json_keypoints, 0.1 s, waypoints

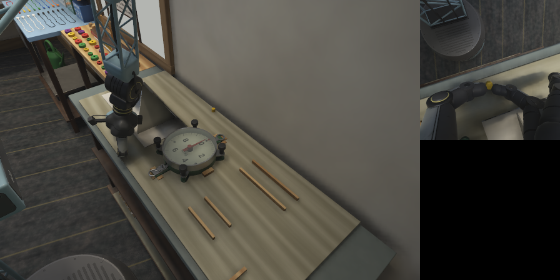R 454 160 25, -19 17 -97, 36 93 9, 8, tips 0 -18 158, 30 120 161, 0 13 161, -30 120 161. Camera 268 -573 722, 46 56 -69, 78 -63 1
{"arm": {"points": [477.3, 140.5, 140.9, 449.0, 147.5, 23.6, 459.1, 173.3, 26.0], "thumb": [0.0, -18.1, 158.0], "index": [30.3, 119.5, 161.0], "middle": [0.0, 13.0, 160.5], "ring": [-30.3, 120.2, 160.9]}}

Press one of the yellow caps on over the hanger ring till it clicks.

{"arm": {"points": [477.7, 140.6, 141.6, 451.2, 151.1, 24.6, 458.5, 169.6, 26.4], "thumb": [0.0, -13.8, 155.7], "index": [30.3, 113.5, 165.8], "middle": [0.0, 5.0, 156.6], "ring": [-30.3, 113.8, 165.7]}}
